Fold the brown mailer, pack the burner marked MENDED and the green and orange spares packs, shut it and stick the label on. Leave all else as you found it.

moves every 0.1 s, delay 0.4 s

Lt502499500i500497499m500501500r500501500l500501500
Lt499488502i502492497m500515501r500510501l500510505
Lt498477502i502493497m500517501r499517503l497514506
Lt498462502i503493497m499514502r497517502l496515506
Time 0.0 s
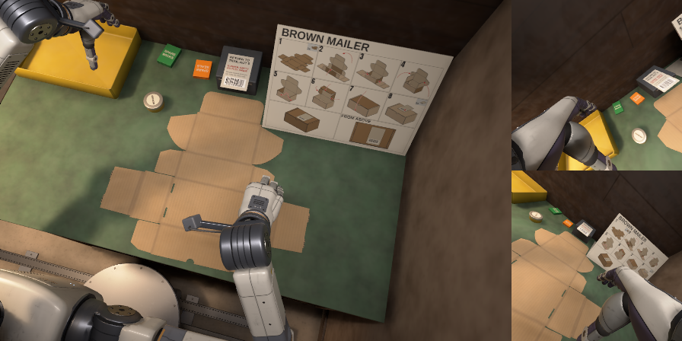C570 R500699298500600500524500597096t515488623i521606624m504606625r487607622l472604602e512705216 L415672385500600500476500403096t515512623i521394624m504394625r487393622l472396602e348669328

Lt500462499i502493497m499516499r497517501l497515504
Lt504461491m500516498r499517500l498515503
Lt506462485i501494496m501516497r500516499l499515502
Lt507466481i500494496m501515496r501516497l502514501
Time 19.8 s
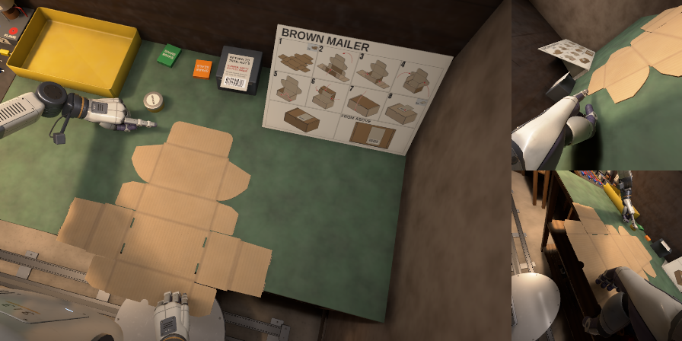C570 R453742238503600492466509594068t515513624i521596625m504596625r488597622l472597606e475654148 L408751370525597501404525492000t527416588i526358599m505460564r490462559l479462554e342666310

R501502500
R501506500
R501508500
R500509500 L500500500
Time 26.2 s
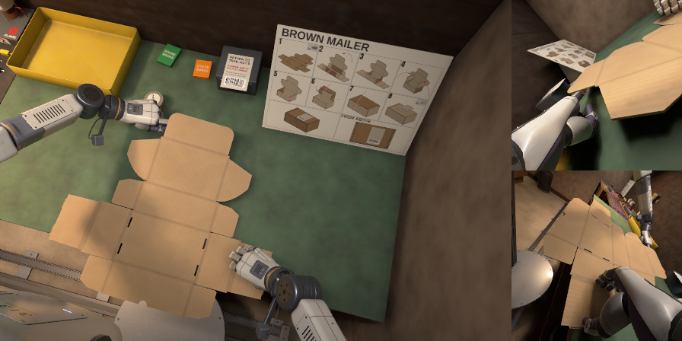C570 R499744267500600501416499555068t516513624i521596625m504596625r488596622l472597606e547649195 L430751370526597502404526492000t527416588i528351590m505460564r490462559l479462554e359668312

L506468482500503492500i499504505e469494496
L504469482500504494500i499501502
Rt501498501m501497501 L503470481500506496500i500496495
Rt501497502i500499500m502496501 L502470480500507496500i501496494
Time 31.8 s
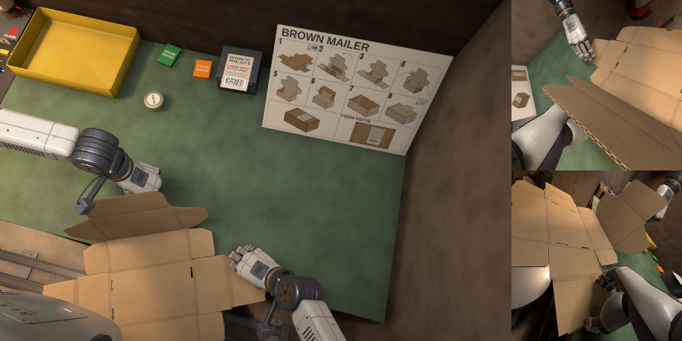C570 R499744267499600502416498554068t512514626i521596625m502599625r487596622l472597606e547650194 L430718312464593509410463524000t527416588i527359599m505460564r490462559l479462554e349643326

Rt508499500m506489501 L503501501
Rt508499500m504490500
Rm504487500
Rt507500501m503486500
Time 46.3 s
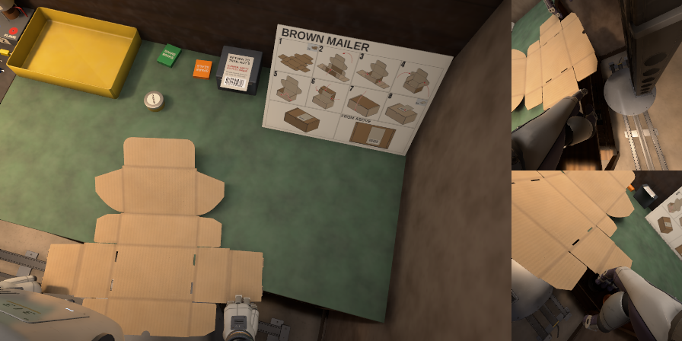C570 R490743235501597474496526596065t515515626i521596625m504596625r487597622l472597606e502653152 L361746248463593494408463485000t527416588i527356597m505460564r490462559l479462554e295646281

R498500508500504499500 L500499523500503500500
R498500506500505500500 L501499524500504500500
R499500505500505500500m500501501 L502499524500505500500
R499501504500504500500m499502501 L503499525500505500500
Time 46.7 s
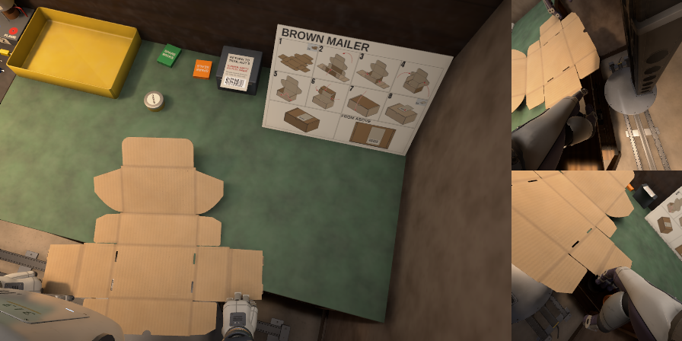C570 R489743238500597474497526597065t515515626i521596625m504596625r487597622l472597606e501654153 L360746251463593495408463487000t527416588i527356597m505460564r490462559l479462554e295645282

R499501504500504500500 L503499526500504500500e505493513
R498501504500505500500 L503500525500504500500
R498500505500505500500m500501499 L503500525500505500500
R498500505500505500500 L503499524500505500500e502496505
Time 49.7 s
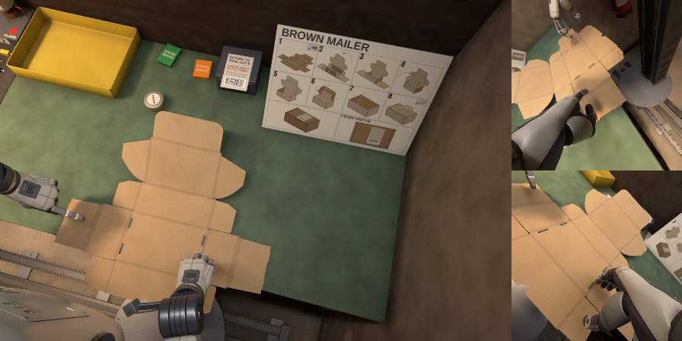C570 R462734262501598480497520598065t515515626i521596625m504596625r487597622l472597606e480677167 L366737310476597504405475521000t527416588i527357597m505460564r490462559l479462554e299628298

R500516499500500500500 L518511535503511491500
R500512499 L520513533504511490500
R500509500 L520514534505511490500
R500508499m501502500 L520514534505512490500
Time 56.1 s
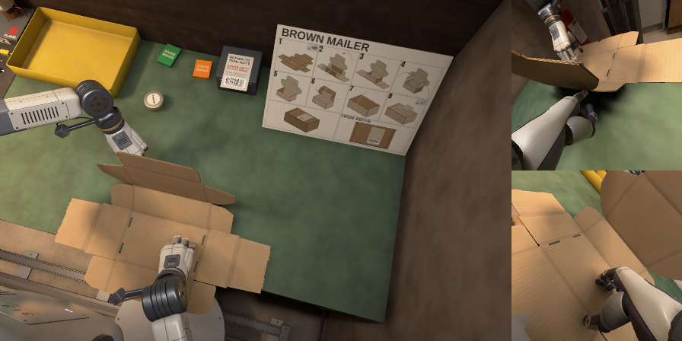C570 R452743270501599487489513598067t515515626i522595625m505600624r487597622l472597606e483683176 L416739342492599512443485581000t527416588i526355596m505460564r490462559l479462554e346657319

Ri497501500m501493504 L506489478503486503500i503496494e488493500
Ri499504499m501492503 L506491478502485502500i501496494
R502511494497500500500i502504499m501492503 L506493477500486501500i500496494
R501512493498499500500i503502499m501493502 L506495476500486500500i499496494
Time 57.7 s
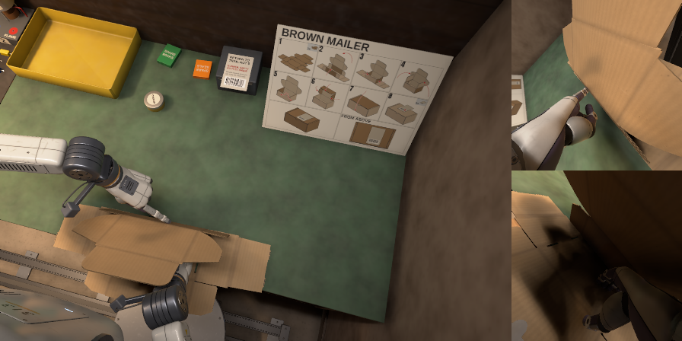C570 R452744270501600494488507599066t515515626i521596625m504596624r487597622l472597606e484681173 L424729309473596510410471533000t527416588i531354594m505460564r490462559l479462554e337658314

Ri498504499m500500502 Li497500500
Ri498505499m500501502 Li500504506
Ri499502499m500502501 Li504511513
Rm500503501 Li509511514
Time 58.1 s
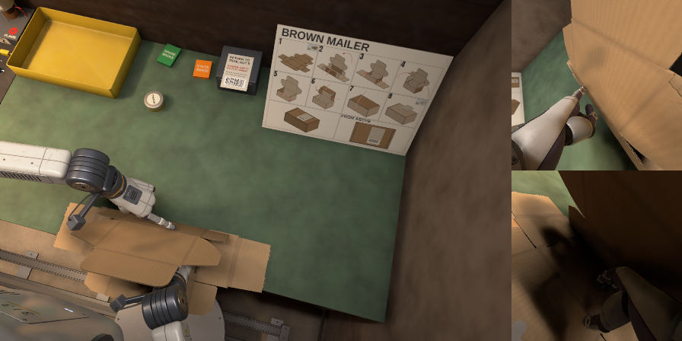C570 R452743270501600494488506599063t515515626i522592626m504595625r487597622l472597606e484681173 L426729304471595509409469529000t527416588i526350589m505460564r490462559l479462554e339660314

Ri501499500m500504501 L501503496500499501500i510512513
L502504492500497501500i510512511
L502503493i511505504
Rm499503502 L499503499i510500498
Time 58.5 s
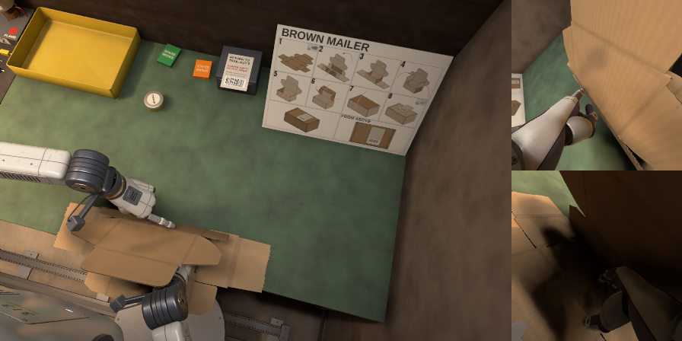C570 R452743270501600494488506599065t515515626i520596625m504595625r487597622l472597606e484681173 L427729304472595509409470529000t527416588i522355595m505460564r490462559l479462554e339660313

L495502511500504500500i508495493
Rm499502502 L491501521499507499500i504494492
Rm499501502 L489500527499508498500i499492490
L488501528499508498500i493494493
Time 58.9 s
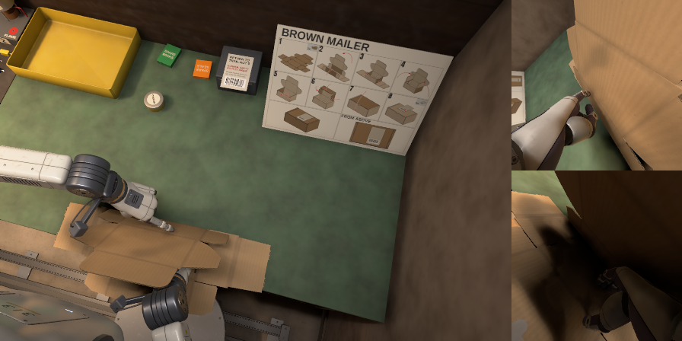C570 R452743270501600494488506599066t515515626i521596625m504596625r487597622l472597606e484681173 L428729302472596508408470526000t527416588i529362603m505460564r490462559l479462554e339662312

Rm500500502 L488503528499511498500i489498498e494487506
Rm500500503 L488505528500513499500i489504505e497487507
Rm501499503 L487506527500514500500i493508510
L487507526500515500500i502509511
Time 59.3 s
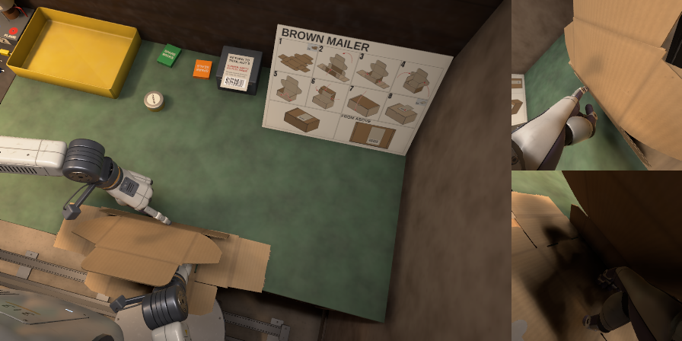C570 R452743270501600494488506599065t515515626i521596625m504596625r487597622l472597606e484681173 L424730310475596509410473533000t527416588i530353591m505460564r490462559l479462554e336659314

Rm501500502 L489508526500517500500i509508510
Rm501501501 L491509523500517500500i511504504
Rm500502501 L493508521500517500500i508498498
Rm500503501 L495509521500517500500i502495494
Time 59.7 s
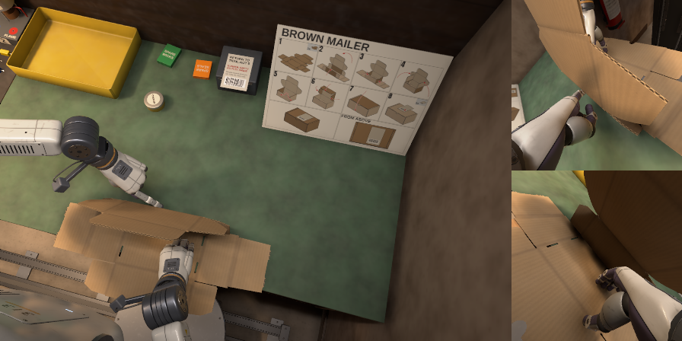C570 R452743270501600494488506599065t515515626i521596625m504595626r487597622l472597606e484681173 L418732322478597513417474550000t527416588i518357597m505460564r490462559l479462554e335654316

Rm500504501 L496511521500516500500i499495495
Rm499504501 L497513519500514500500
L498509513i499499499
Rm499503502 L499504505500503500500
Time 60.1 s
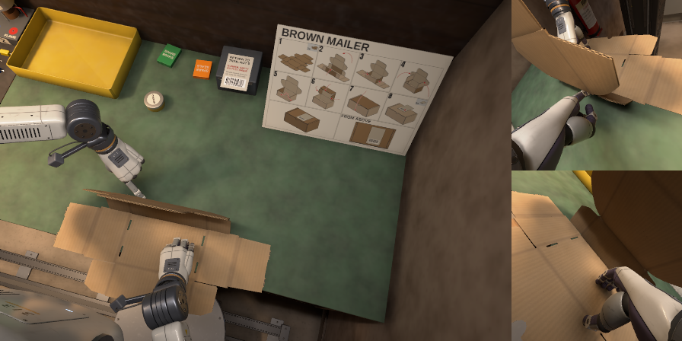C570 R452743270502600494488506599065t515515626i521596625m504596625r487597622l472597606e484681173 L414735331482597518432475568000t527416588i529360601m505460564r490462559l479462554e337653318

Rm499502502 Li499500499
Rm499501502
Rm499500503 Li499498497
Rm500499503 Li500499498
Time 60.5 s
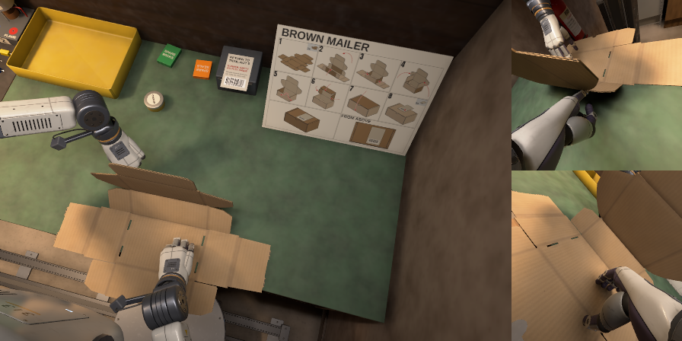C570 R452744270501600494488506599066t515515626i521596625m504596625r487597622l472597606e484681173 L413739338485597520443475578000t527416588i527357598m505460564r490462559l479462554e342654319

R502509497m501498503 L501500501i500499498
Rm501499502 L492500500500496501500i501500500
Rm501500502 L476501498500489501500i501500502
Rm500501502 L463503496500484500500i501503504
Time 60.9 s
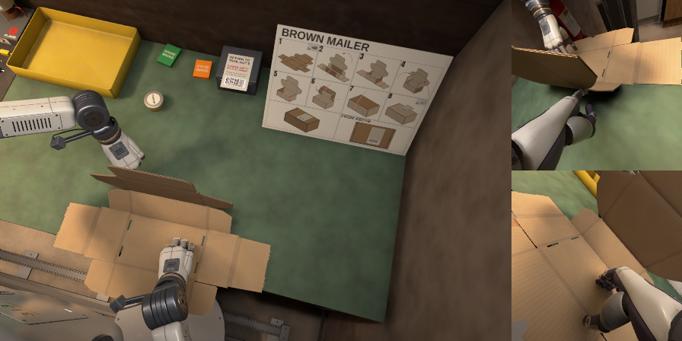C570 R452743270501600494488506599065t515515626i521596625m503596625r487597622l472597606e484681173 L413739338486597521444475579000t527416588i526356596m505460564r490462559l479462554e342654319

R501510496495500500500m499502501 L459503496500482500500i500501502
Rm499503501 L459502496500483500500e461490484
Rm499503501 L460502496500483500500i500498497e463488483
Rm499503501 L461502496500483500500i500499499e465489481
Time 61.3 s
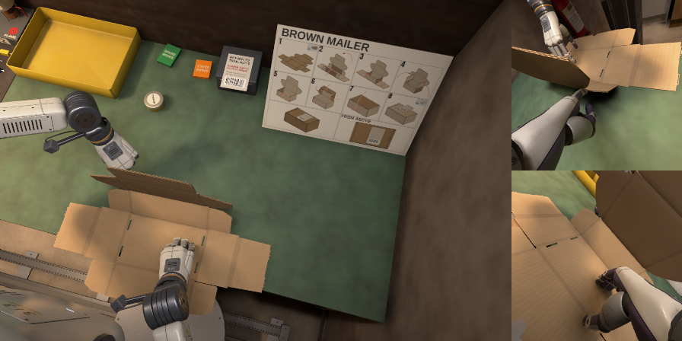C570 R452743270501600494488506599065t515515626i521596625m505595626r487597622l472597606e484681173 L407739337482597519436474572000t527416588i527356596m505460564r490462559l479462554e338653317

Rm499503502 L461503496500483500500i500500499e467489480
L471504495500485500500
Rm499501502 L490506491500488500500
Rm500501502 L507507487500492500500
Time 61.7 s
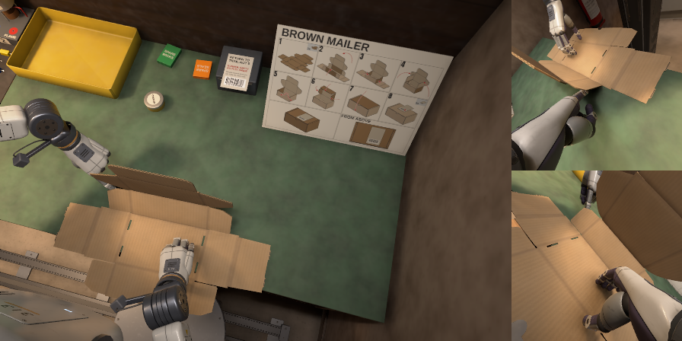C570 R452743270501600494487506599065t515515626i521596625m504596625r487597622l472597606e484681173 L389740334478597514420474554000t527416588i527357597m505460564r490462559l479462554e321650310

Rm501500503 L516509483500494500500
Rm501499503 L513506478500493500500
Rm501499503 L502500474500491500500
L495494470499489500500i500500501
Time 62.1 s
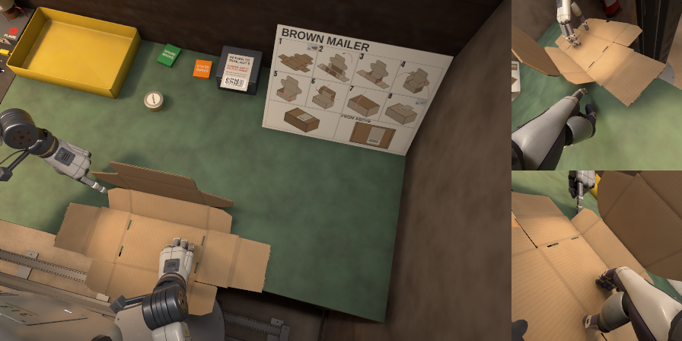C570 R452743270501600494487506599066t515515626i521596625m503596625r487597622l472597606e484681173 L380742330476597510410474536000t527416588i527357597m505460564r490462559l479462554e311647303

Rm500501502 L496489469500488500500i500501502
Rm499503501 L502488470500487500500i501501502
R501510496m499504501 L508488471500486500500i502500500
Rm499504501 L513490472500485500500i503498498
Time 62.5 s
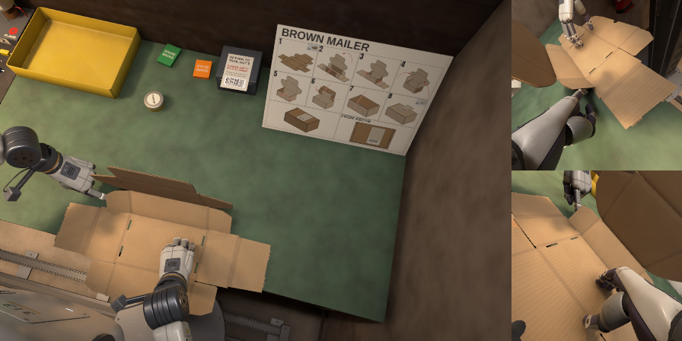C570 R452743270501600494487506599065t515515626i521596625m505595626r487597622l472597606e484681173 L383743321475597507407474525000t527416588i526357597m505460564r490462559l479462554e310648301

Rm499504501 L518492474499484500500i504496494
Rm499504501 L522496476499483500500i504496494
Rm499504502 L526499480500483500500i503496494
Rm500502502 L529503484500483500500i501496494
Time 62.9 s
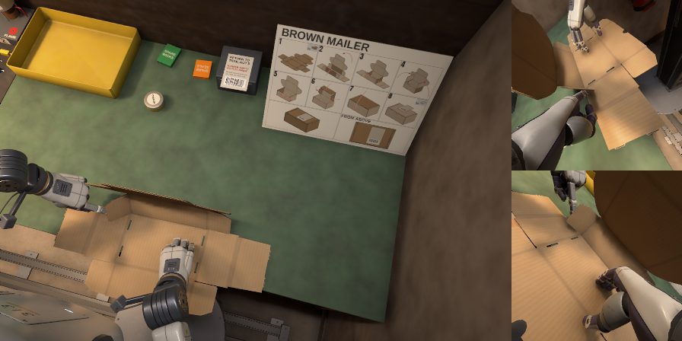C570 R452743270501600494488506599065t515515626i521596625m504596625r487597622l472597606e484681173 L384738308474597502404474506000t527416588i526359600m505460564r490462559l479462554e304647295

Rm500501502 L531507490500483500500i499495494
Rm501500503 L529510496500484500500i497495494
Rm501499503 L523512501500486500500i496495494
Rm501498503 L515510503500490500500i496496494
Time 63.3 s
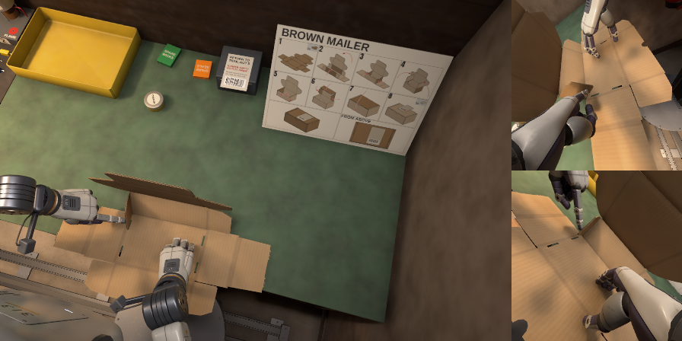C570 R452743270501600494487506599066t515515626i521596625m503596625r487597622l472597606e484681173 L394737298474597495405474482000t527416588i529357598m505460564r490462559l479462554e305654291

L507506502i498496494
Rm501500502 L496499501500503500500i501496494
Rm500501502 L485491499500510500500i504496494
Rm500502502 L476487501500515500500i506499498e480472507
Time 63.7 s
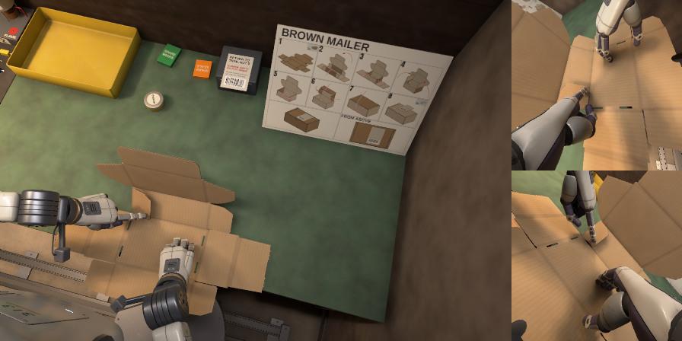C570 R452743270501600494487506599065t515515626i521596625m504596625r487597622l472597606e484681173 L405741296476597490411474462000t527416588i525353592m505460564r490462559l479462554e314665289

Rm499503501 L473489505500516500500i507502503e479469508
Rm499503501 L472494511499516500500i505505506
Rm499503501 L473498516499516500500i499504507
Rm499503501 L475501521500517500500i495505506
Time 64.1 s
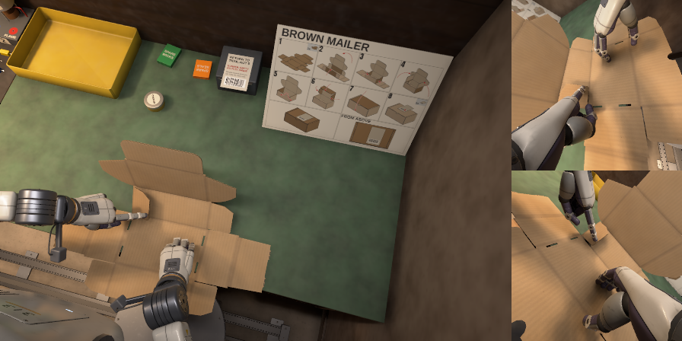C570 R452743270501600494488506599065t515515626i521596625m505595626r487597622l472597606e484681173 L401739295475597492409474469000t527416588i527349586m505460564r490462559l479462554e313664289

Rm499503502 L478504525500517500500i495503505
L485504521499513500500i497502503
Rm500501502 L493503511
Li500500499
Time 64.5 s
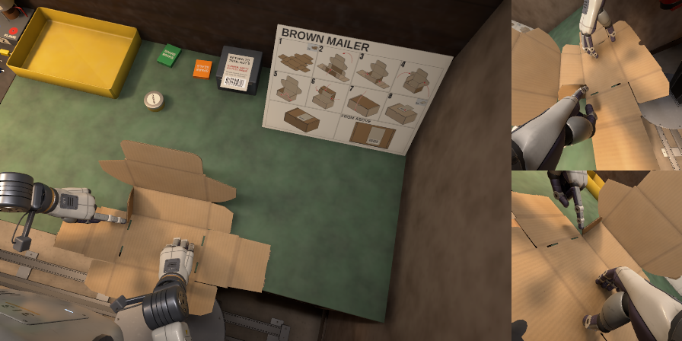C570 R452743270501600494488506599065t515515626i521596625m504596625r487597622l472597606e484681173 L390736300475597498404474491000t527416588i531354593m505460564r490462559l479462554e305652292

Rm501500502 Li500496496
Rm501500503 L501500501
Rm501499503
Rt500472497 Li500501501
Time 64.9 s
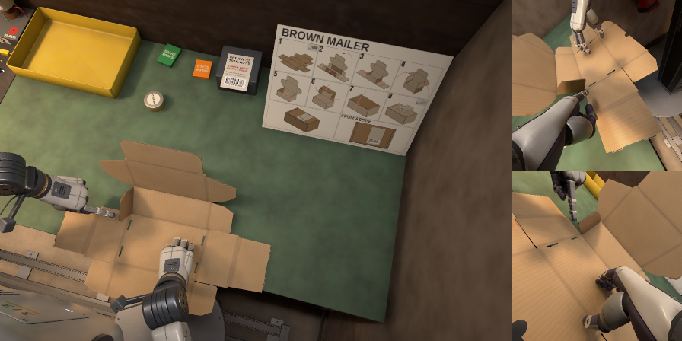C570 R452743270501600494487506599065t515515626i521596625m504596625r487597622l472597606e484681173 L384738307475597501403475506000t527416588i527358599m505460564r490462559l479462554e303646294

Rt501466494
Rt501466492m500501502
Rt501478491m500502502 Li500501501
Rm499503501
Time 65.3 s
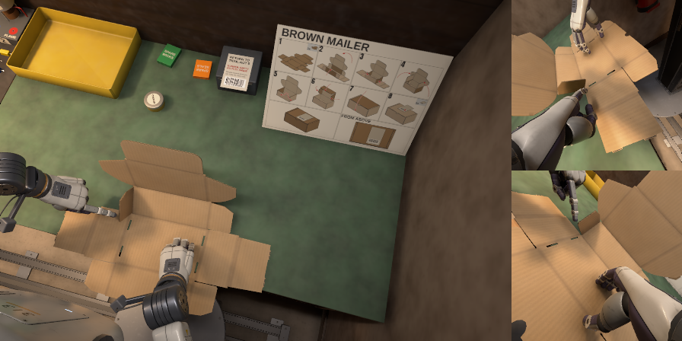C570 R452743270501600494488506599066t515515626i521596625m504595625r487597622l472597606e484681173 L384738307475597501403475506000t527416588i527354594m505460564r490462559l479462554e303646294

Rm499504501
hold
Rm499504501
hold
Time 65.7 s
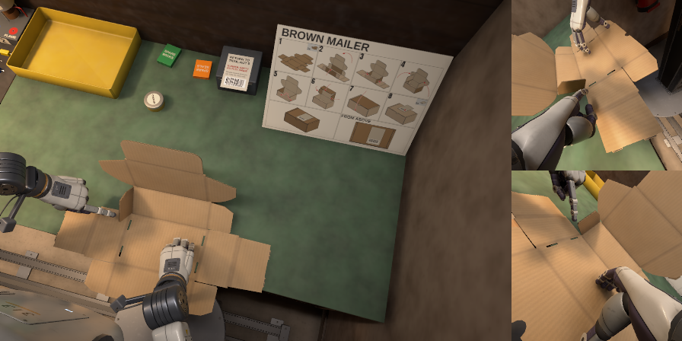C570 R452743270501600494488506599096t516476618i521596625m504595625r487597622l472597606e484681173 L384738307475597501403475506000t527416588i527356597m505460564r490462559l479462554e303646294

Rm499504502
Rm500502502
Rm500501502
Rm501500503
R502505497m501499503 L495502491500498498500
R502496497m501498503 L486505475501493494500
R501491497492501500500 L478507462501489491500
R499489497488502499500m499497500 L475507457501487489500
R498490498485502499500m499500498 L477506459501488490500
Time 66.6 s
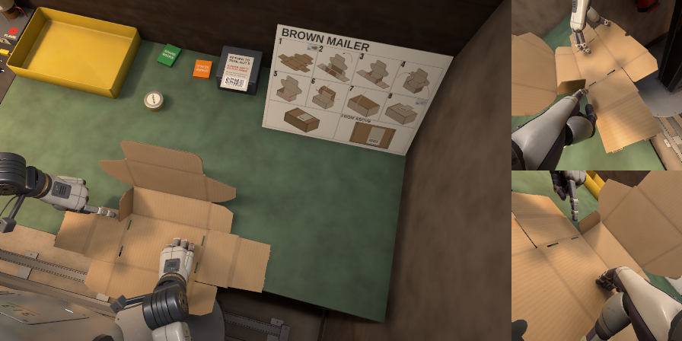C570 R452743270501600494487506599096t516472616i521596625m504596625r487597622l472597606e484681173 L384738307475597501403475506000t527416588i527357597m505460564r490462559l479462554e303646294

R498492498485501499500m499502498e498514524 L480506463501490491500
R499495499485501499500e506514527 L483507467501491492500e487490474
R500496499486502499500e506513527 L488506466500492494500e491495476
R500497498487502499500e504512526 L494505465500493496500
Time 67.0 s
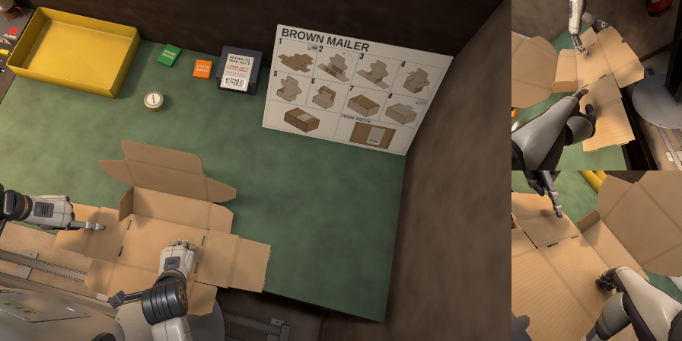C570 R452740269502599484489516598096t516472616i521596625m505594628r487597622l472597606e483683175 L377740294486599500401486492000t527416588i527357597m505460564r490462559l479462554e294642282

R499498498488501499500e504510523 L499506464500494497500
R499503498492501499500 L503507457500493498500
R500509499 L507507451500493500500
R500511499 L511507448500493500500
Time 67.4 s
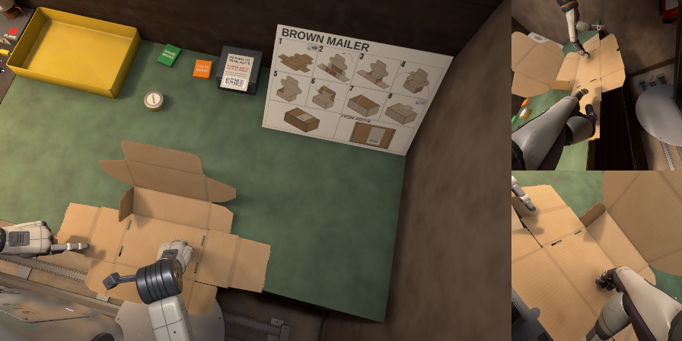C570 R452737267503593464492536593096t516472616i521596625m504596626r487597622l472597606e483688185 L370743278497600500402497478000t527416588i527357597m505460564r490462559l479462554e288637271

R500509500 L512507449501493500500
Ri500503500m501502500 L514509453500493500500
Ri501506499m501504499 L519511459500493500500
R501507497i501508499m501507499 L528515473500492500500
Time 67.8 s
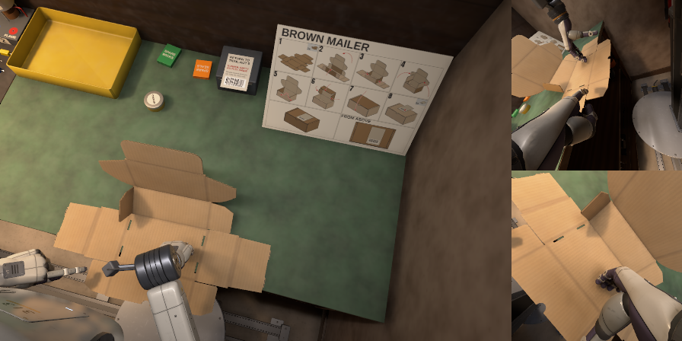C570 R451738266503588453494547588096t516472616i521596625m504596626r487597622l472597606e484691191 L372745261500600499405500468000t527416588i527357597m505460564r490462559l479462554e287642256

Ri501510498m501508499 L536518483500492500500
Ri502511498m500508500 L541520490500492500500e531537473
Ri502512498m499508501 L542520493500491500500e534536476
Ri502512498m499506501 L539515500500491500500e533530481
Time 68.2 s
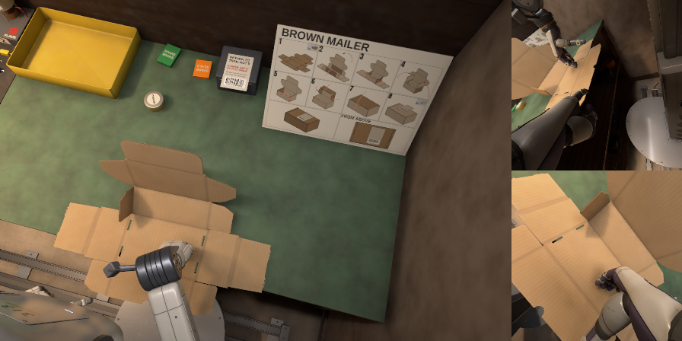C570 R451739267503589455494545589096t516472616i521592626m504594625r487597622l472597606e484691191 L378749241500600500409500459000t527416588i527357597m505460564r490462559l479462554e291650237

Ri502513497m498505501 L535510507499492500500e529524486
Ri501514497m497504502 L531505514499492500500e525521492
Ri501515496m497503502 L526502517500493500500
Ri501514497m497503502 L515500511500496500500
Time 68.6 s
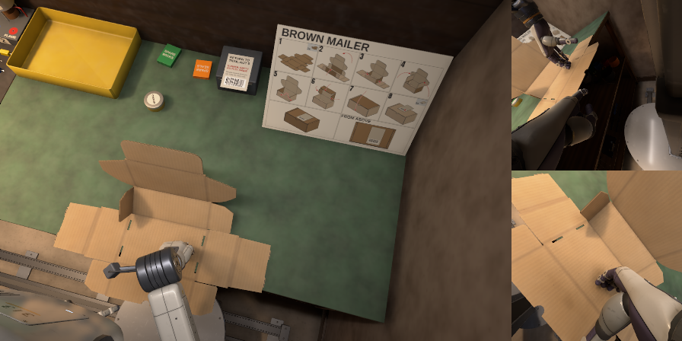C570 R451739266503590456494544589096t516472616i521593626m505596625r487597622l472597606e484691191 L395757235500600500415500447000t527416588i527357597m505460564r490462559l479462554e304664224

Li499499499
Ri502511497m498503500 L501499503i498498498
Ri502508497m499503499 Li497497497
Ri502505498m501503498 L500497504i497497496
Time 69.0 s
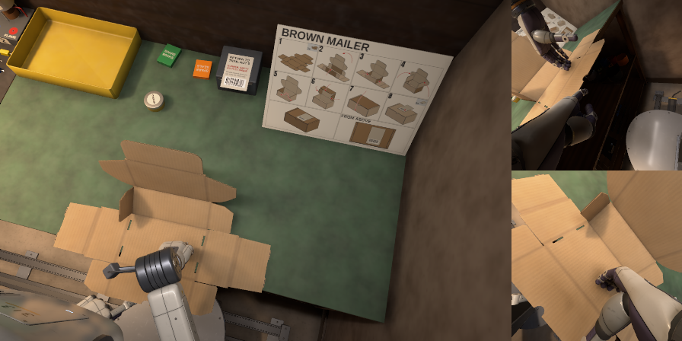C570 R451739267503590456493544590096t516472616i521596625m504596626r487597622l472597606e484691191 L408760240500600500422500438000t527416588i527357597m505460564r490462559l479462554e315673220

Ri502501500m502503498 L498488505500502499500
Ri501498501m503502498 L495479508501505498500i497496494
Ri499494502m503500499 L495476511502506497500i498495494
Ri498493502m500498501 L497477514502507496500i499495494
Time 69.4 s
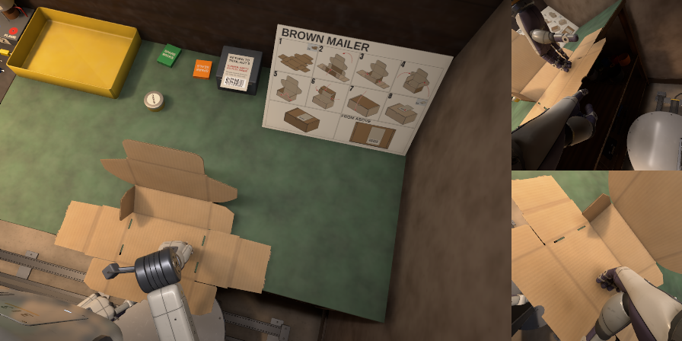C570 R451739267503590457493544590096t516472616i521600624m503596626r487597622l472597606e484691190 L409760240500600500422500437000t527416588i527356597m505460564r490462559l479462554e316674220

Ri497493502 L499479517502507496500i500496494
Ri497493502 L501480520502507496500i501496494
Ri498493502m499499501 L502482522501507498500i501496494
L502483523500507499500i501496494l499500501
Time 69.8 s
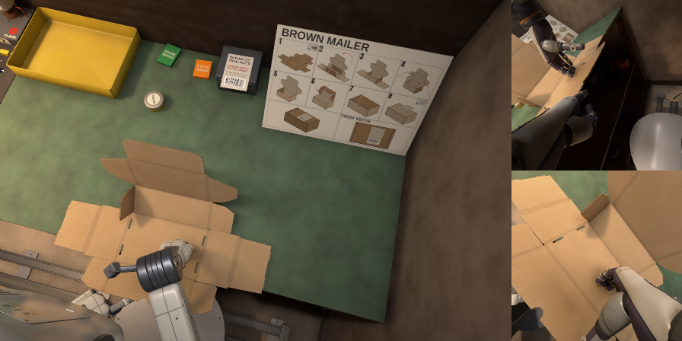C570 R451739267502590457494543590096t516472616i522598625m506598624r487597622l472597606e484691191 L408753243502600502419503442000t527416588i526355596m505460564r490462559l479462554e311672223

Ri499493500 L503485523499506500500i500496494l498500501
Ri500499499 L503488522499505500500i498496494l498499501
Ri501503498 L503490521499505501500i495496494l498499501
Ri502505498 L503492519499504501500i492496493l500499500
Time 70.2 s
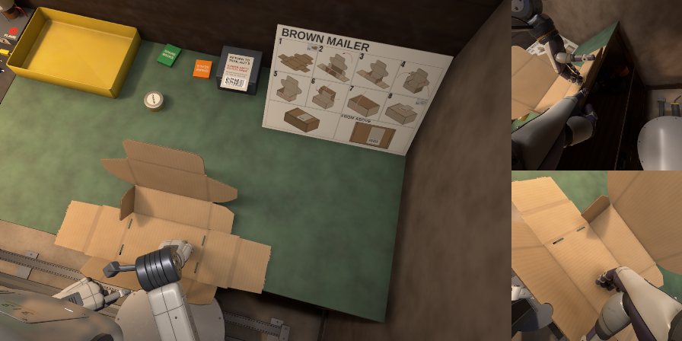C570 R451739268502590457493543590096t516472616i520596626m504597625r487597622l472597606e484691191 L408746250506600504413507451000t527416588i528354595m505460564r490462559l479462554e306670234

Ri503506498m499500501 L502495512i490496493l501500500
Ri503506499 Li490496493l502501499
Ri503505500m498501502
Ri502501501m497501502 Li495496493
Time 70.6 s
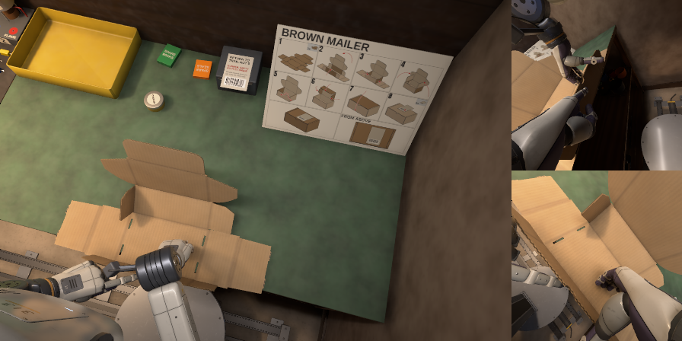C570 R451739267503590456493544590096t516472616i520594625m504596625r487597622l472597606e484691191 L408741259504600502409505459000t527416588i530354594m505460564r490462559l477462555e304670246

Ri501498502m497502502 L500500503i500496494l501500500
Ri501497501m497503501 Li504496494
Rt499509505i500498502m497505501 Li508496494
Rt499521508i500500501m498508499 Li508498496
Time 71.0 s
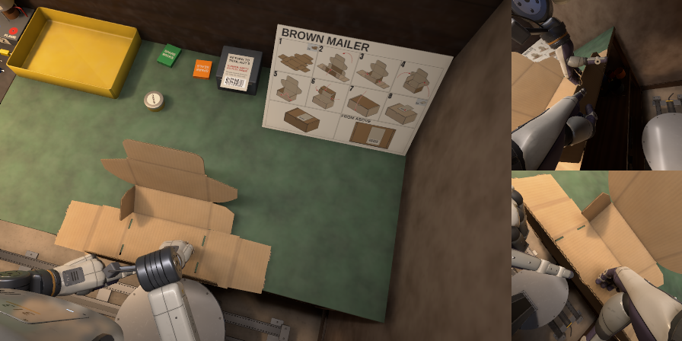C570 R451739267503590456494544590096t516472616i522596625m504595625r487597622l472597606e484691191 L409740261504600502408504462000t527416588i523353593m505460564r490462559l478462555e304670250

Rt497520507i500502500m500510498 Li505500499
Rt497526507i501505498m502510497 Li499501501
Rt497532505i501507497m504510496 Li492501502
Rt498525503i501507497m505507497 L500500501500500500500i488500500l499500500
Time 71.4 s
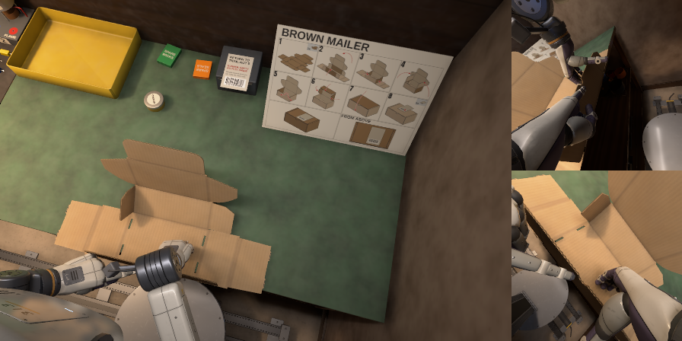C570 R451739267503590456494544590096t516473617i521594626m503594626r487597622l472597606e484691191 L408740262504600502408504461000t527416588i529350589m505460564r490462559l479462554e304670250

Rt497524500m504503499 Li488497496
Rt498519498i500505498m502497503 Li488496493l501500500
Rt501518497i499504500m500493504 Ll501500500
Rt504513497i498500501m498493504 Li495496493
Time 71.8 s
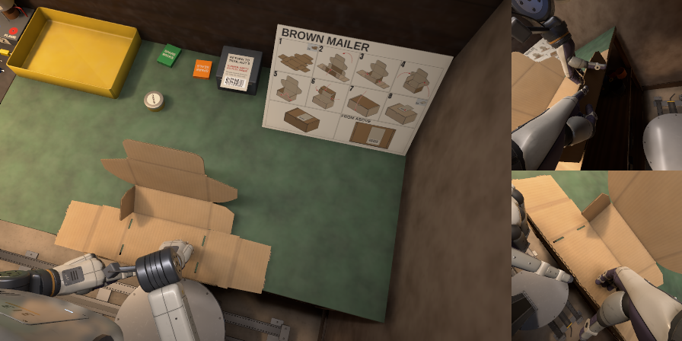C570 R451739267503590456494544590079t513503626i521596625m504599624r487597622l472597606e484691191 L409739261504600502408505461000t527416588i532353592m505460564r490462559l479462554e304670250

Rt505508498i497494502m496493504 Li502496494
Rt503502499i498493502m495493503 Li508497495
Rt503502499i499493502m495496502 L497500501499500501500i512499498
Rt504502498i500493502m497501500 L481501501498502503500i512502502
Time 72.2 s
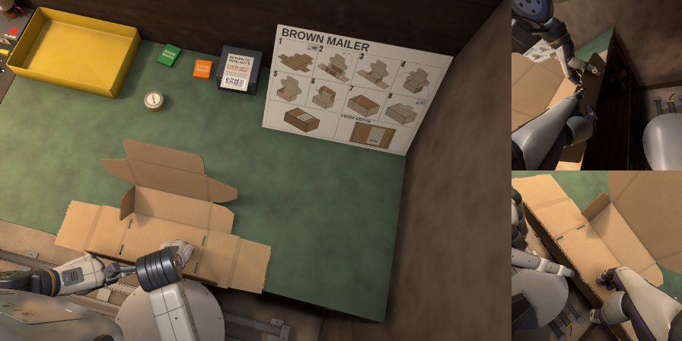C570 R451739267503590456494544590052t510531626i522597624m506599623r487597622l472597606e484691191 L409739261504600502408505462000t527416588i522352591m505460564r490462559l479462554e304670250

Ri502494502m500507497 L464503500498505506500i503504506
Rt502504498i503495501m504507496 L455504500498507507500i496505507
Rt500508497m504507497 L455503502498508508500i493504506
Rt498512495i503500499m503502499 L462502509498510508500i495503504
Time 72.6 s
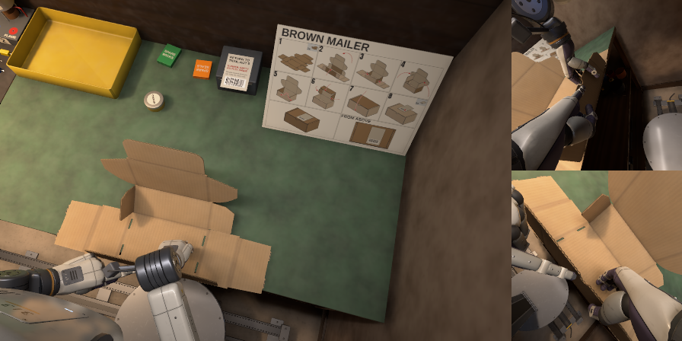C570 R451739267502590457493543590042t515536624i520595626m501590628r487597622l472597606e484691191 L408739262504600502408504462000t527416588i529349587m505460564r490462559l479462554e304670250

L471502516498513509500
L477502524498516510500
L481501528498517510500i499501501
L484501530499516509500
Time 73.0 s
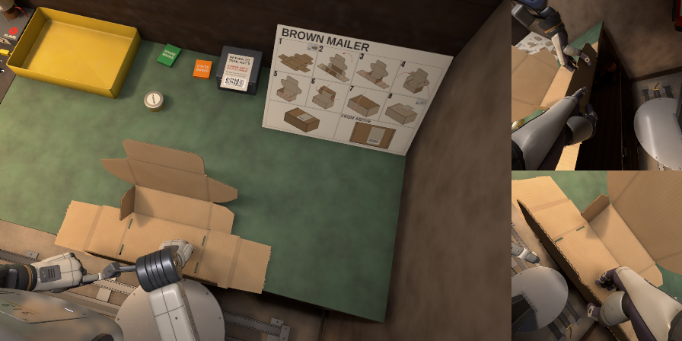C570 R451739267502590457494543590045t518536623i521595626m504597624r487597622l472597606e484691190 L390741262494600499405494470000t527416588i529355594m505460564r490462559l479462554e295657257

Rt497498503i499498501m499498501 L487501531499514507500
Rt496499503i498497502 L495501532499510504500
Rt495501502i498496502 L504501533499506502500
Ri499496501 L513500531500505501500e512507520
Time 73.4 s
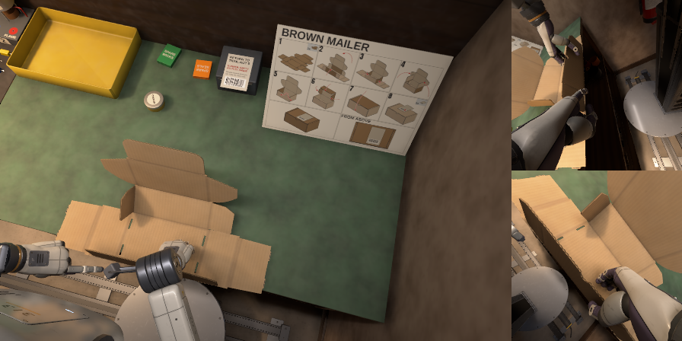C570 R451739267502590457494543590042t517540622i522597625m505598624r487597622l472597606e484691190 L379741270481598499402481492000t527416588i527356596m505460564r490462559l479462554e293649270

Rt499506497i500496500 L519500529500505500500
Rt500500499i503497500 L526500525500505500500i493498499
L532500519500505500500i489495495
L537500511501505500500i489492491
